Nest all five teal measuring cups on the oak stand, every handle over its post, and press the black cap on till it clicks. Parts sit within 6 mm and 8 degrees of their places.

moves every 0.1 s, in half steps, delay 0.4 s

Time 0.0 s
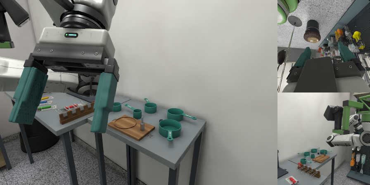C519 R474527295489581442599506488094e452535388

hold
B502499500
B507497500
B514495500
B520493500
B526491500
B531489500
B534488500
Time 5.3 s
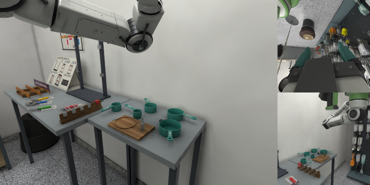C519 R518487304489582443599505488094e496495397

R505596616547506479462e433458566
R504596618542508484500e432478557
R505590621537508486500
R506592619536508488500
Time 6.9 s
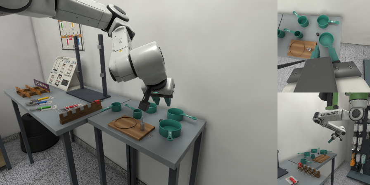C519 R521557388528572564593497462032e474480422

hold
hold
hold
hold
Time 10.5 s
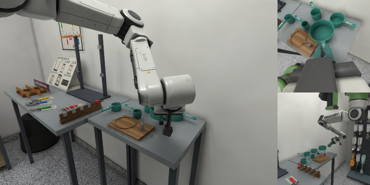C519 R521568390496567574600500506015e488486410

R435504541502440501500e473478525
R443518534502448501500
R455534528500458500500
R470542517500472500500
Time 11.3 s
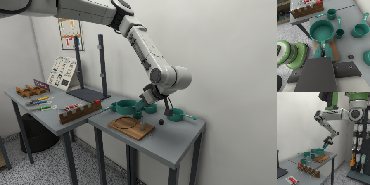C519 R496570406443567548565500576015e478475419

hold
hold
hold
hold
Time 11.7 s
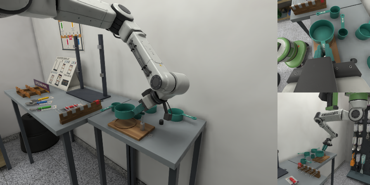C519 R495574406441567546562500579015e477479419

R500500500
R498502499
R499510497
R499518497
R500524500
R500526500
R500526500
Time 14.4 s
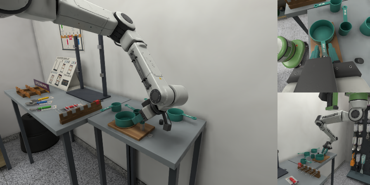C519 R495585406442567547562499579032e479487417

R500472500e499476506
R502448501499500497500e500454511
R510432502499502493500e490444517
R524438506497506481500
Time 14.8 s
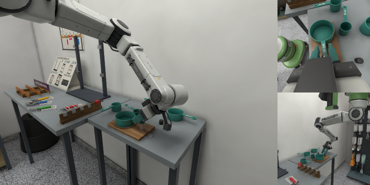C519 R495584406442567546562499579032e475492419

R540458509495508467500
R558484513489512456500
R568500515484514447500e431500537
R573506518481514445500e422514537
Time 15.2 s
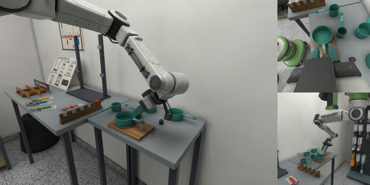C519 R497573406445569547563497578032e473484421

R576508517476512445500e422520531
R578506516473512448500
R577504513471512452500
R577504513468512455500
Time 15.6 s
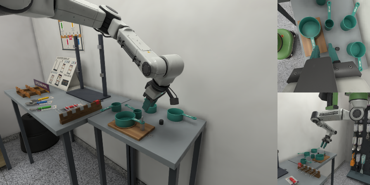C519 R509570409476587543566482573032e464478428

R577502513464512458500
R577498515461512460500
R577498515458512461500
R577496515453514463500
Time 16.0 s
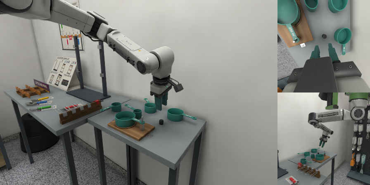C519 R525571412512596525564473572032e449483433

R577496515449514466500e497538492
R576492517448512470500e509570480
R570496516448512474500e533594466
R560508514452514480500
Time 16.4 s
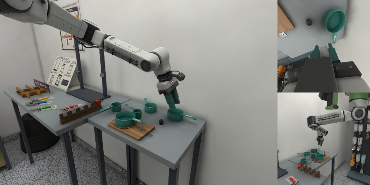C519 R541571415539592496563477574032e439490434

R549522509461512485500
R530530502474508490500
R511532500488504497500
R503522503496502498500
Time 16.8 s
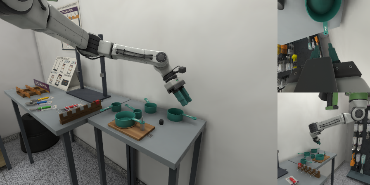C519 R557570419554574460566492574032e441503430

R501510503
hold
hold
hold
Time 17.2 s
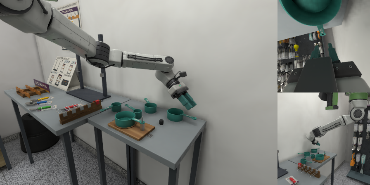C519 R562576420555563445570501571032e453513423

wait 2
R500508500
R500518500
R500532500500498500500
R499540502
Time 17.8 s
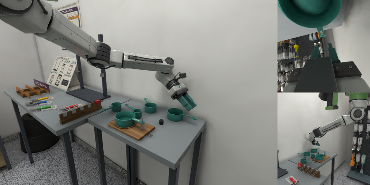C519 R562577420555562445570500571032e454513422

R499538502
R500530500502500501492
R500518500
hold
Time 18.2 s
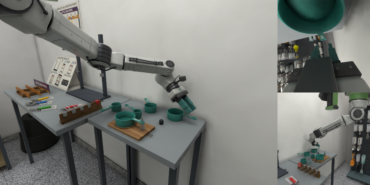C519 R562582420556562445570500572032e455515421

hold
R500498500500500500471
hold
hold
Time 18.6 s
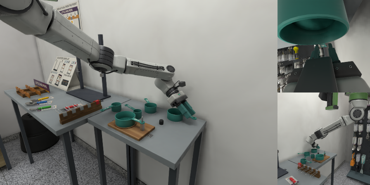C519 R562587420556563446570500572032e458518418

hold
hold
hold
R500492500
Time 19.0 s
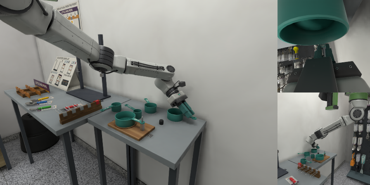C519 R562587420556563446570500572015e458518418

R498480499
R490454498
R474430495500498500500
R445424486
R418432478500496500500
R399456472498496499500
R390478468498496499500
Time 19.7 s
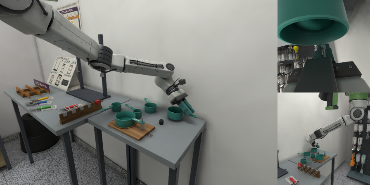C519 R562583420556563446570500572015e454516420

R385494468498496499500
R385498468500496500500
R385500468499496502500
R385500468499496502500
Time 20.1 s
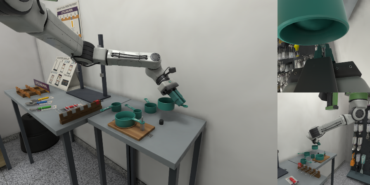C519 R546569417558563448567499574015e431512428

R391500470500496500500
R400502474500496500500
R428504480
R453508488499498502500
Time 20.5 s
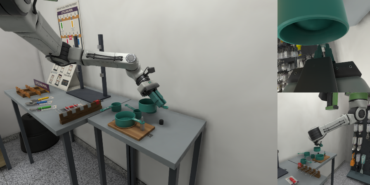C519 R522569410560563450564500577015e404511427

R476514494
R492518499500500500500
R500514500
hold
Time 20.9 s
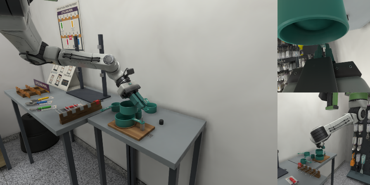C519 R501569404562563452562500579015e383509420

hold
hold
hold
hold
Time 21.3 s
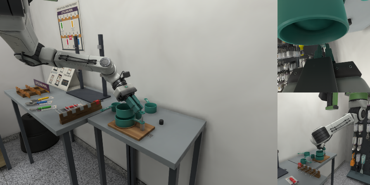C519 R498572404562562452561500579015e381510419

R500500500
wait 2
R500502500
R500504500
R500510500
R500518500502500501500
R500522500
R500522500
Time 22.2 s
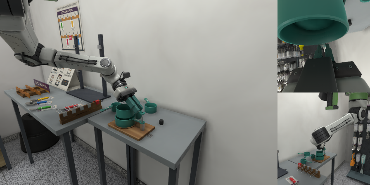C519 R498573404562563452561500579015e381510419

R500522500
R498522499
R498520499498500499500
R500514500497500497500
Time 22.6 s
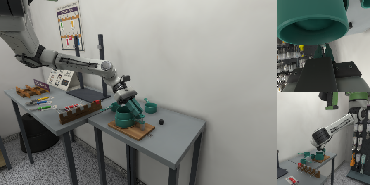C519 R498577404561563453561500579015e382512418

R499508502
R500502500498500499500
R500500500
R500500500
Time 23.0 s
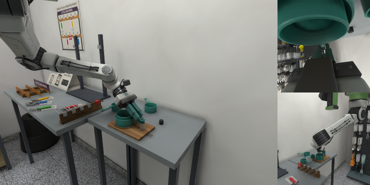C519 R498581404562562452561500579015e382514417

hold
hold
R500500500500500500517
hold
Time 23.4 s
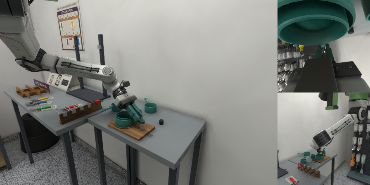C519 R498582404563561451561500579015e383516417

hold
hold
hold
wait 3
R500490500
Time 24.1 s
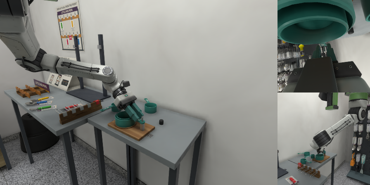C519 R498582404563561451561500579028e383516417

R500478500e494494499
R501460503500498500500
R502448510501492503500
R504458526501478507500
R509478539499466513500
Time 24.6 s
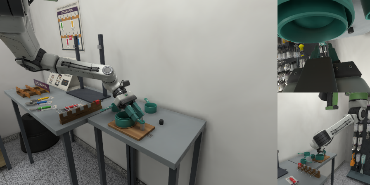C519 R498581404563561451561500579032e382515417

R512494551500456515500e491498496
R513498559499448517500e492524483
R513500563499444517500e495546472
R512502565499442517500e506560468
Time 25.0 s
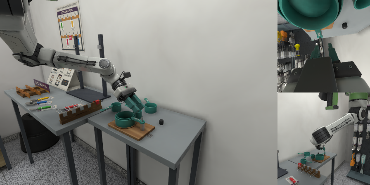C519 R499572407565564459552502585032e380510418

R512502565501442518500e517568466
R510500566501440518500e528566471
R510502566500440515500
R510502566501440513500
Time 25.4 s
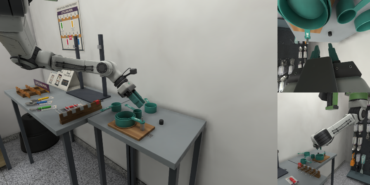C519 R502572420568572483517507598032e379513416

R510502566501438513500
R508502565501438513500
R506502564500438511500
R506502564500438509500
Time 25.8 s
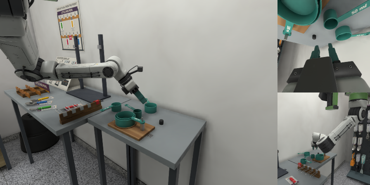C519 R504572434560579510474507596032e384526410

R507502562500440509500
R505502562501440507500
R505502562501440507500e569486527
R504502559502440505500e562458548
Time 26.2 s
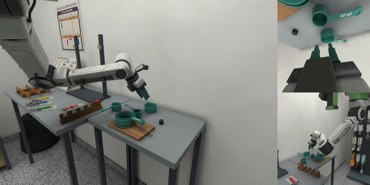C519 R506572448543584533434504575032e397535409

R505500562503440503500e559438559
R504500559504440502500e560432556
R504498559504442500500e565436545
R503498556505444498500e566444534
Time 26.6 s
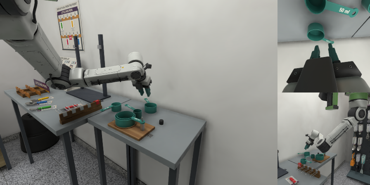C519 R507573461521585548408499540032e411536412

R504504546503454497500e558456522
R503512532503466497500e545470512
R501520518503480499500e529486504
R499524508501490498500
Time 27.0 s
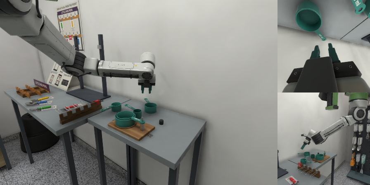C519 R508573474497584554400498498032e425522423

R499516502
R500508500500500500500e501494503
Re502490505
hold
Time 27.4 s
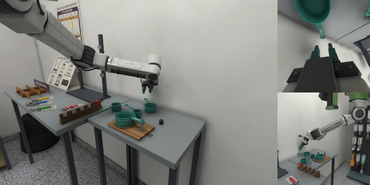C519 R508576480486583554403499476032e435516426

hold
hold
hold
R500508500
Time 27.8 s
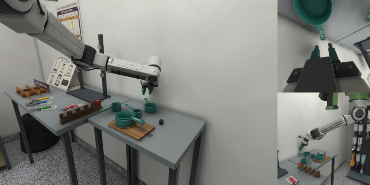C519 R508578480486583554403500475032e435515426

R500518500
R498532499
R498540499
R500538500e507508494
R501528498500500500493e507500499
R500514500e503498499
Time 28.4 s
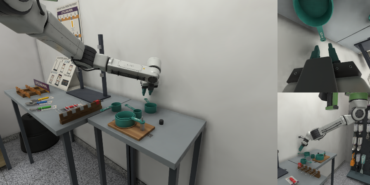C519 R508580480486583554403500476032e436516426

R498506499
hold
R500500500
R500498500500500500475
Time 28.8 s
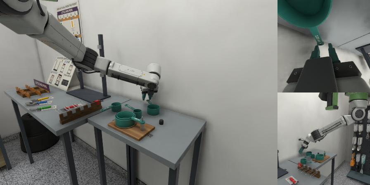C519 R508587480486583554403500476032e437518424

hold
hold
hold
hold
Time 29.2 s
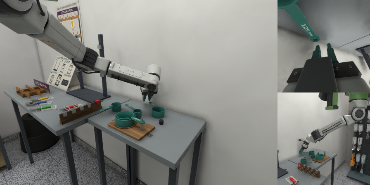C519 R508588480486583554403500476025e437518424

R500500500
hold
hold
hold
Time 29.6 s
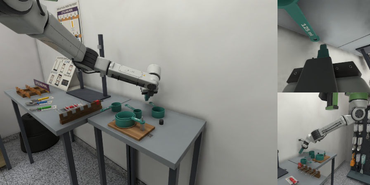C519 R508588480486583554403500476000e437518424

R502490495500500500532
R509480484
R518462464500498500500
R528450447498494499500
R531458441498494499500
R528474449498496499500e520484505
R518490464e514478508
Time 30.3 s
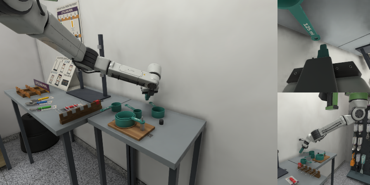C519 R509586479486583554403500476000e437517424

R507494484500498500500e512482508
Re505492502
R501500498
hold
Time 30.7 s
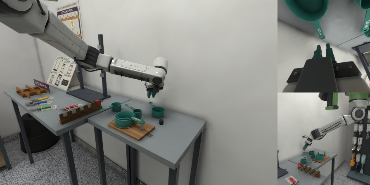C519 R515578468485584553404500472023e440515425

hold
hold
R498506499500498500500
R499516497500496500500
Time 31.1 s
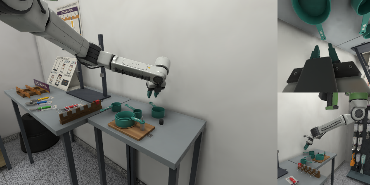C519 R516578466485584553404500472032e442513426

R500530496498494499500
R497542497500494500500
R496540498500496500500
R501530498500498500492
R501516498
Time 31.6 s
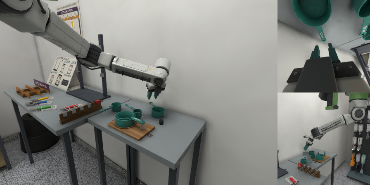C519 R516580465484584552405500470032e442514425

R500508500
hold
hold
R500498500500500500476
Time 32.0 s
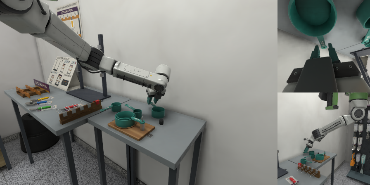C519 R516588465482584551406500467032e444517423

hold
hold
hold
hold
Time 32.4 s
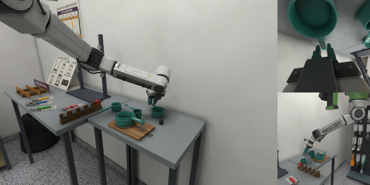C519 R516588465482584551406500467020e444518423

hold
Re500510496
R501500498e497530483
R501500498e497544472
Re499548469
Re502546466
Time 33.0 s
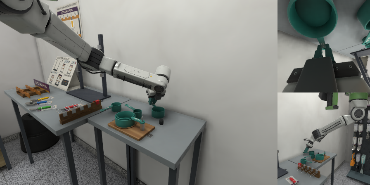C519 R516588465482584551406500467015e444518423

Re503542464
R498496499e503532473
R498486499e500514489
R499466497500504500500
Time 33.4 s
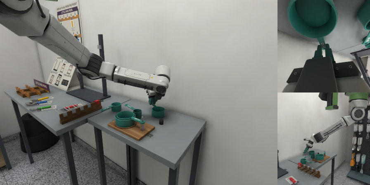C519 R516588465482584551406500467015e444525418

R499438493500510500500
R497424483500522500500
R493424473500536500500
R490440463499548502500
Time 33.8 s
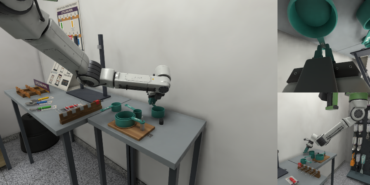C519 R516587465482584551406500467015e444532413

R489466456499556502500
R490488454500560500500
R488498453498560499500
R489500451498560499500
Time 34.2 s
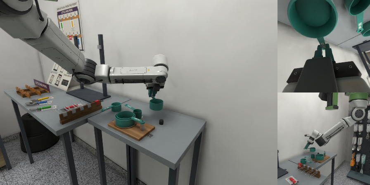C519 R515573461491584554402500483015e437530416

R489500451500562500500
R489500451500562500500e427480506
R488500449497560501500e431472508
R488500449497560501500e435468508
